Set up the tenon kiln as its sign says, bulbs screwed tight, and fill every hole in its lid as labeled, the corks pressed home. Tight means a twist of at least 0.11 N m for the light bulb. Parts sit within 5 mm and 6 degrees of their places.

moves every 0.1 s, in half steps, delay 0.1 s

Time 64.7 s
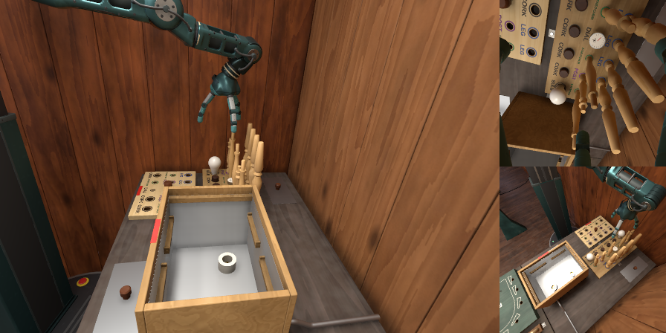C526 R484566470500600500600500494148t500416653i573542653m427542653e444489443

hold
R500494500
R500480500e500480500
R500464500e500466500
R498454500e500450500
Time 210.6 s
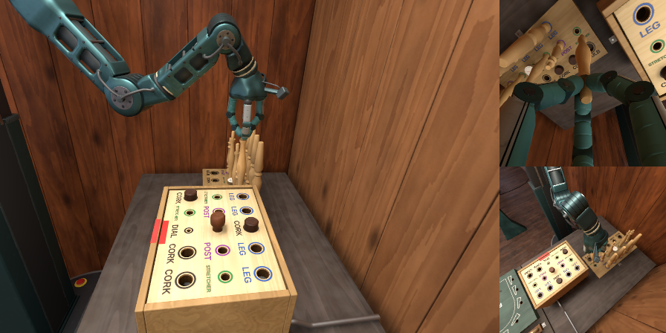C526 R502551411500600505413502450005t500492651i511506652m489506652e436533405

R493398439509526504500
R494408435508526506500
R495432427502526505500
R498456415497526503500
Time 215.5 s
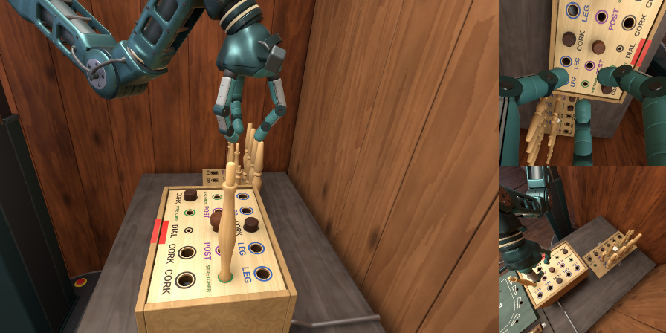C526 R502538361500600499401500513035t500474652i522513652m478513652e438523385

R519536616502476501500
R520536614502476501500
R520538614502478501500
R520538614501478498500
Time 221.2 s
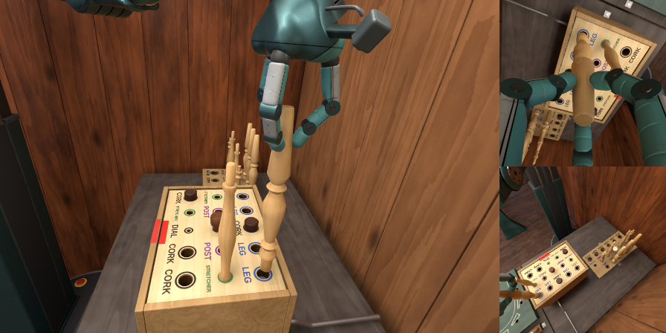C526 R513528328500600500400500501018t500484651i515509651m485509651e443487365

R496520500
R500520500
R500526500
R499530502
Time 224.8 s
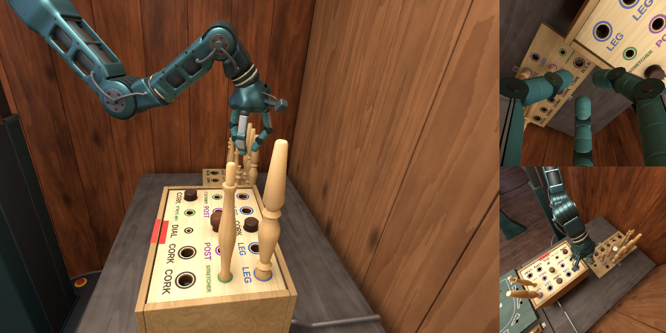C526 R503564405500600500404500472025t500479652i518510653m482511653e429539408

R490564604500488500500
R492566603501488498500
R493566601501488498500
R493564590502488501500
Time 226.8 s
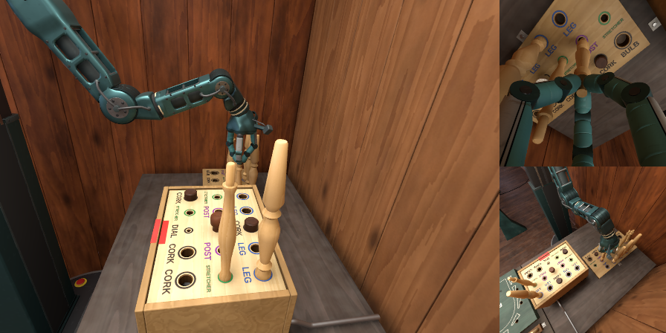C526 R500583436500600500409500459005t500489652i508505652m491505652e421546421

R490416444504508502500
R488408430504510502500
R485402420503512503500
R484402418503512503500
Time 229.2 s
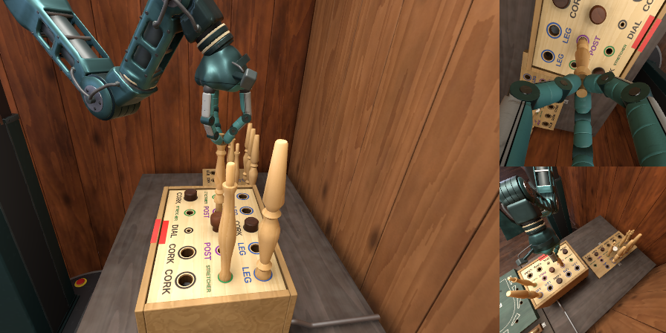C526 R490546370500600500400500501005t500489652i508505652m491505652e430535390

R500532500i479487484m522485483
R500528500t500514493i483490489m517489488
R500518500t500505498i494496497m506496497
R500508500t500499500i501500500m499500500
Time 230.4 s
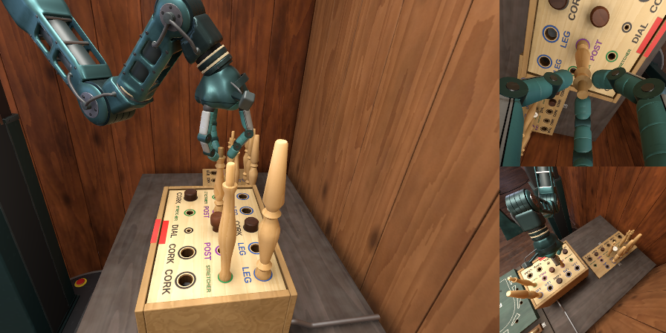C526 R490553370500600500400500501026t500478652i518511652m482511653e427538391

hold
R500488500
R499476502
R500472500
R500474500
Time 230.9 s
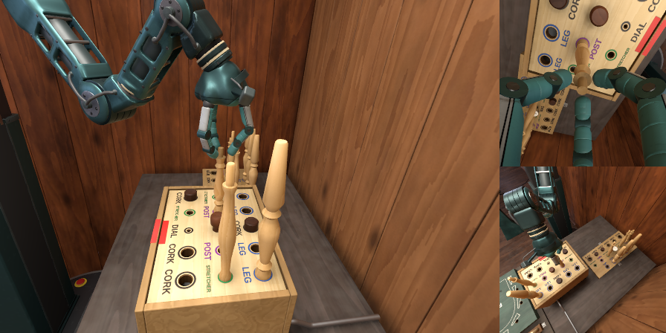C526 R490549370500600500400500501027t500478653i518511653m481511653e428536390

R500484500
hold
hold
hold
hold
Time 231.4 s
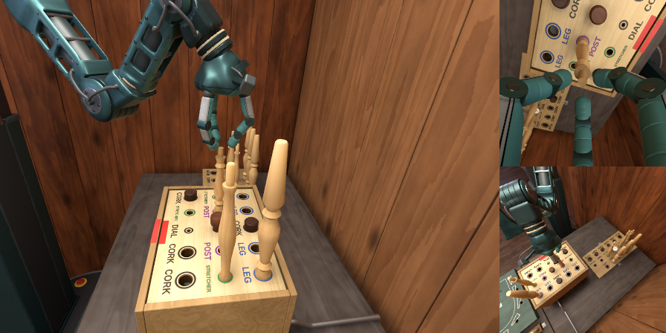C526 R490547370500600500400500501027t500478653i518511653m481511653e429535390

hold
R500490500e500490500
R500472500e500474500
R500458500e500460500
R500454500e500456500
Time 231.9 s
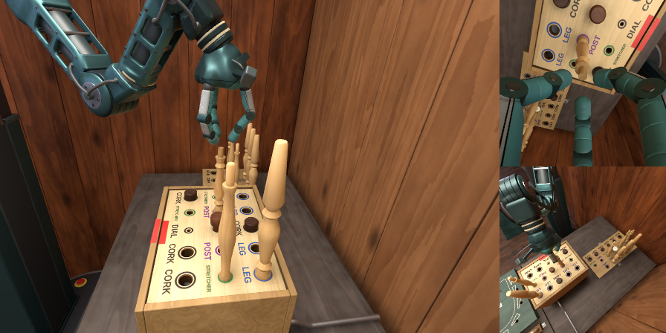C526 R490541370500600500400500501027t500478653i518511653m481511653e430530390

R500458500e499458502
R500472500e497468501
R500490500
hold
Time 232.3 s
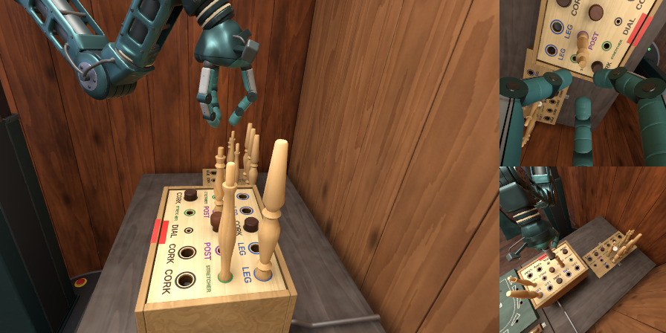C526 R490535370500600500400500501027t500478653i518511653m481511653e429523390

hold
R500498500
hold
R498500504
R499506517500494500500
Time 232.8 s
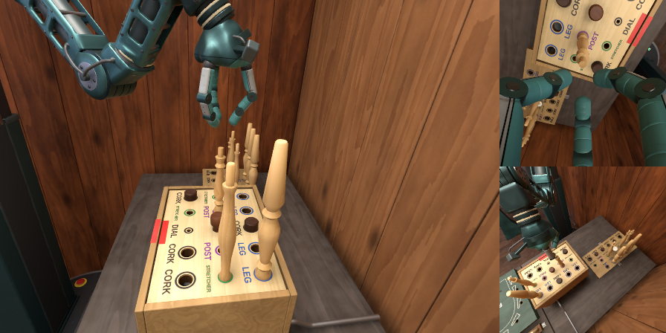C526 R490535370500600500400500501027t500478653i518511653m481511653e429523390

R503514534500486500500
R505524556500476500500
R506532574500468500500
R510540593500462500500
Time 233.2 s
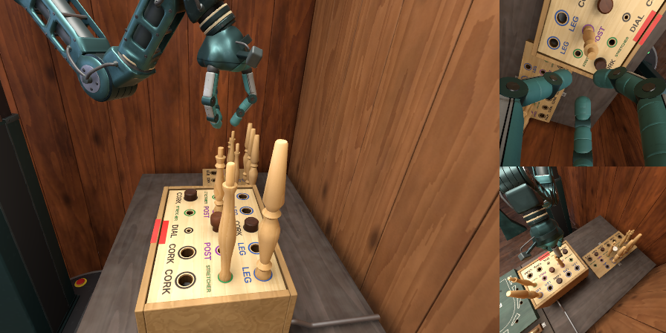C526 R491539379500600500401500487027t500478653i518511653m481511653e428527396

R509546605500458500500
R508548611500454500500
R509548610500454500500
R509548610502454501500
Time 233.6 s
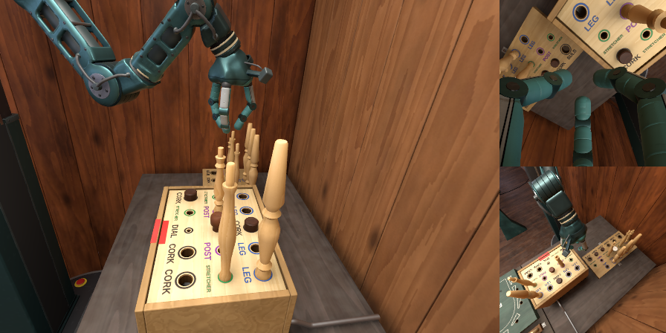C526 R493549402500600499410500456027t500478653i518511653m481511653e425531406

R509548610503454499500
R509548610501454498500
R509548610501454498500
R509548610502456501500
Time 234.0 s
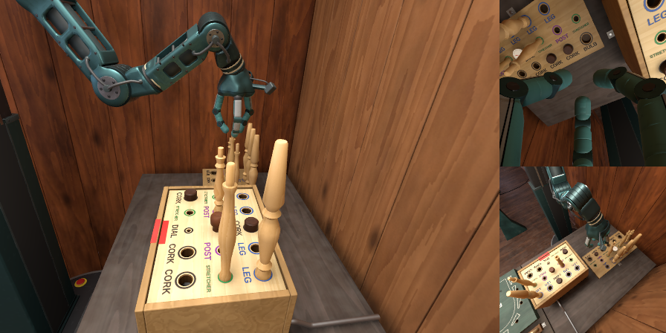C526 R495560426500600499431499428027t500478653i518511653m481511653e424532416

R510548608502456501500
R509546599501458498500
R507548583501464498500
R506550554503478499500
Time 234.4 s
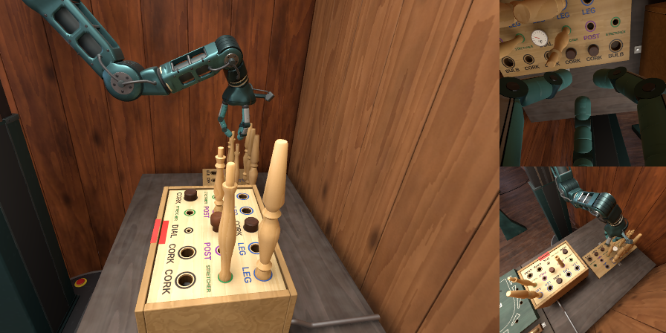C526 R497570449500600499458499409027t500478653i518511653m481511653e427530424

R503548529503488499500t500504500i497498500m503498500
R500546511t500505500i495497500m505497500
R499540502t500505500
R499526497t500505500i495497500m505497500
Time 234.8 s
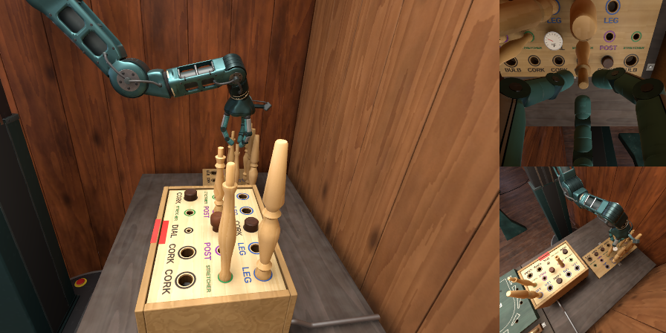C526 R497581455500600500465500406019t500482653i515509653m484509653e426530425

R501512498500500500500t500505500i495497500m505497500
R500504500t500505500i495497500m505497500
Rt500505500i495497500m505497500
Rt500504497i494496496m506496496
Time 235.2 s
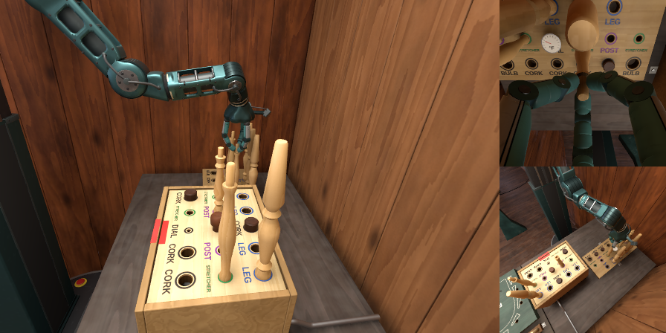C526 R497583454500600500465500406009t500487653i511506654m489507653e426530425

Rt500511493i485491489m515491489
R500498500t500518489i477487483m523487483
R502482501t500518489i477487483m523486483
R500464500t500518490
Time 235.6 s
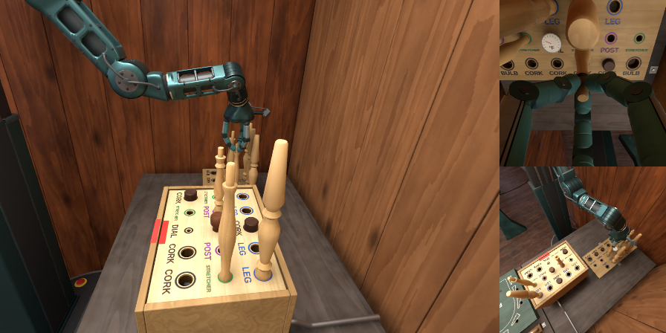C526 R497583454500600500465500406006t500489652i510506652m490506652e426530425

R500454496500502500500
R498450488500506500500
R497442471500514500500
R493436448500526500500
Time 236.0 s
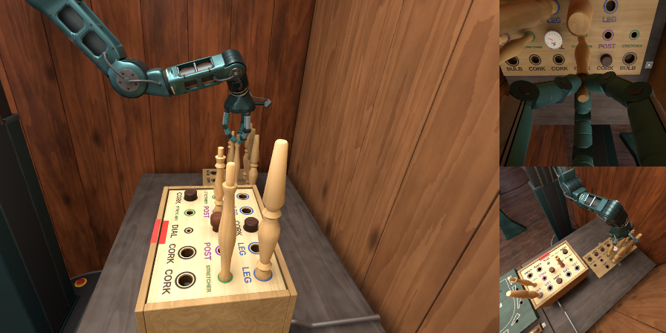C526 R497573453501600500462500407006t500489652i509505652m490506652e427530424

R492428425502536501500
R489422411502544501500
R489418407502546501500
R487418404502548501500
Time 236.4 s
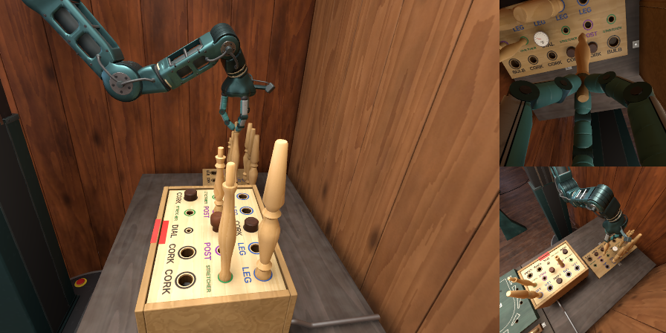C526 R495557436501600501438502422006t500489652i509505652m490506652e426531417

R487418404502548501500
R489420405503548503500
R490418403503548503500
R489422400502548501500
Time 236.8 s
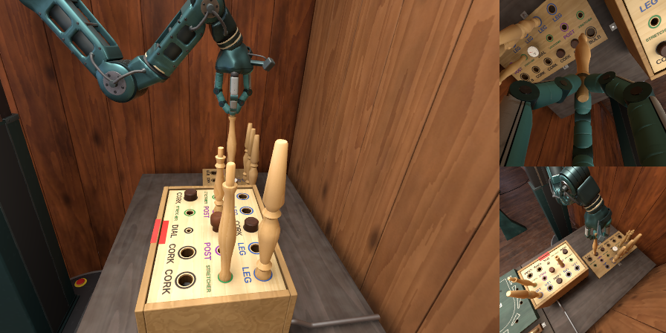C526 R492539415501600504414503449006t500489652i509505652m490506652e430527408

R488434402500546500500
R489452405499542502500
R488476413495536502500
R485498425492528503500
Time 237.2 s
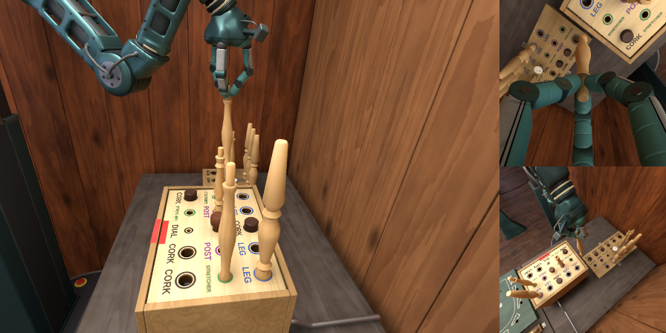C526 R490526394502600504402503480006t500489652i509505652m490506652e434522398

R490516451494518504500
R493522475497508503500
R497514492
hold
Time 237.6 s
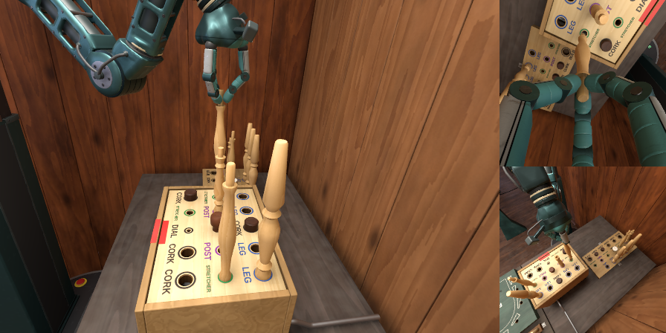C526 R488529385500600501400500492006t500489652i509505652m490506652e431524396

hold
R500500500
hold
hold
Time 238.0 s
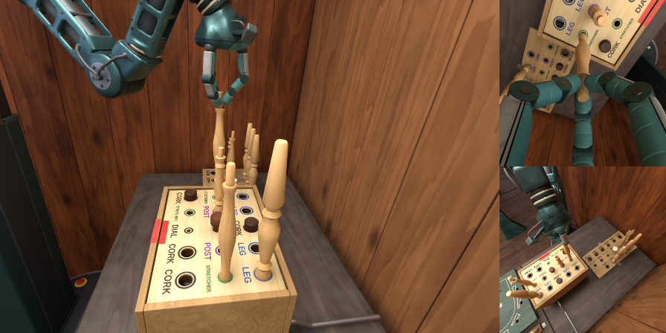C526 R488529385500600500400500492006t500489652i509505652m490506652e431524396

R501500498
hold
R500500500
hold
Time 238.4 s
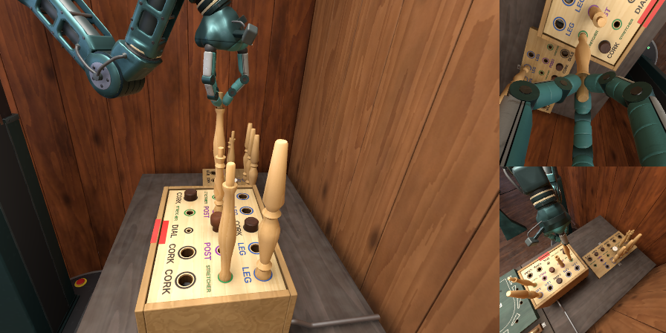C526 R488530384500600500400500492006t500489652i509505652m490506652e431524396

hold
R499504502
R496510505
R496516505
R498520504
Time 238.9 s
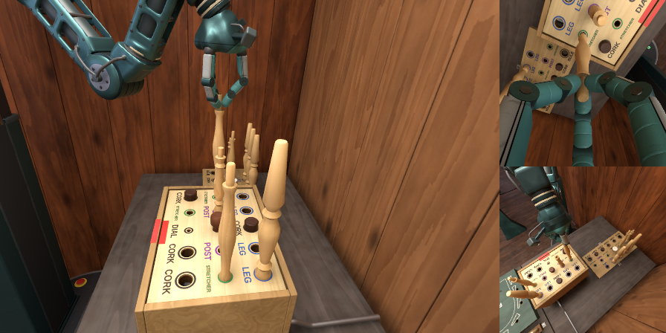C526 R487532385500600500400500492006t500489652i509505652m490506652e430525397

R500524500
R500530500
R500532500
R500530500t500516491i479488485m522487484
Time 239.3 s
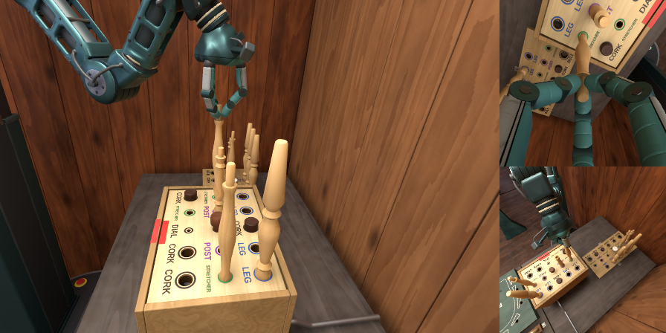C526 R487538385500600500400500492006t500489652i509505652m490506652e427528398

R500524500t500508496i489494494m511493494
R500512500t500499500i499500500m500500501
R500504500i501500500m499500500
Rt500499500i501501500m499501500
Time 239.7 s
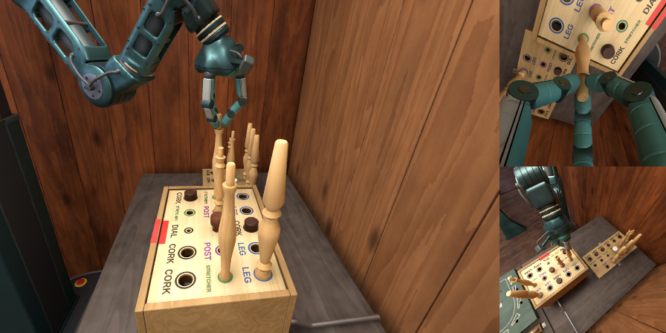C526 R487541385500600500400500492010t500487652i511506653m488507653e425529398

Rt500499499i502501499m499501499
R500502500t500497499i503501499m498501499
Rt500492500i507504500m493504499
Rt500493501m494504500
R500490500t500496501
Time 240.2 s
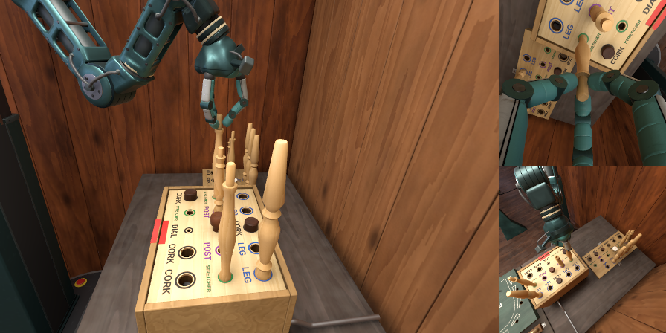C526 R487541385500600500400500492020t500481652i515509652m485509652e425530398

R500476500
R499462502
R501452507t500498500i501501500m499501500
R508456523499498502500t500495500i504503500m496503500
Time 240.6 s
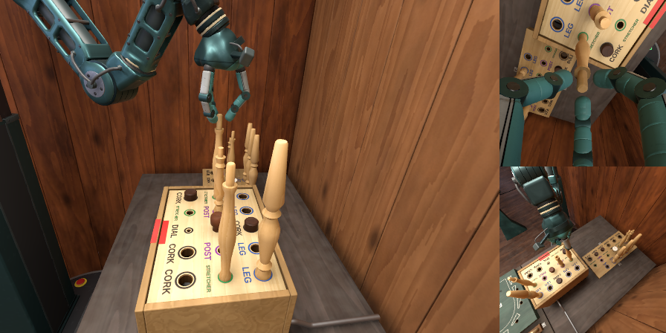C526 R487535385501600500400501492026t500479652i519511652m482511652e429526397

R515468543497494501500t500495500
R523492566497488501500
R531516588500486500500
R535538599500484500500
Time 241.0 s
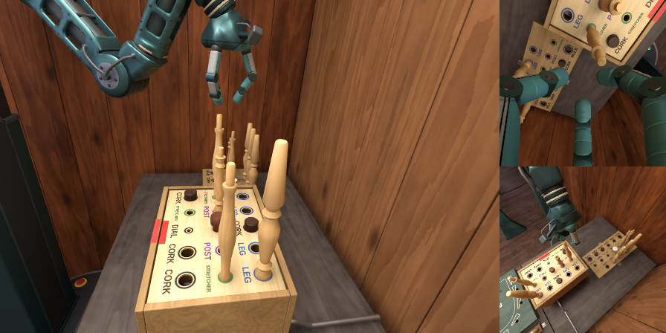C526 R491531396500600499401500486035t500474652i522513652m478513652e433524404

R536552601500482500500
R536558601502482501500
R536558601503482499500
R536558601501482498500
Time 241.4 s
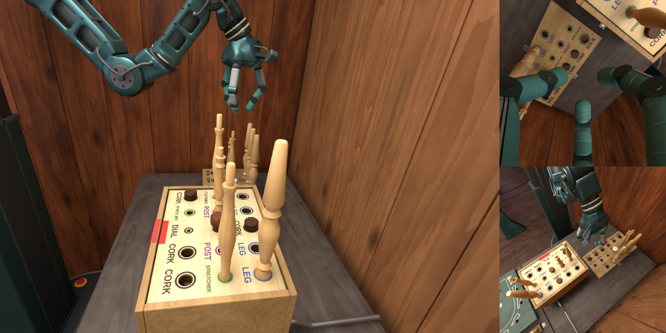C526 R499542419499600499404499473036t500474652i523513652m477513652e432526416

R536558601501482498500
R538560602501482498500
R539560600501482498500
R534558592503484499500
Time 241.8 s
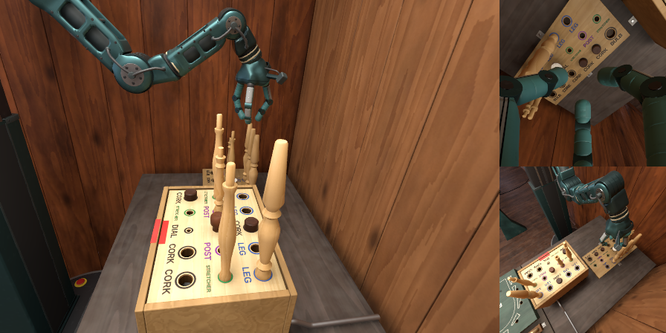C526 R507555441499600499408498460036t500474652i523513652m477513652e433524426

R531558582503486497500
R521556558502490496500
R513554531501494498500
R506552511
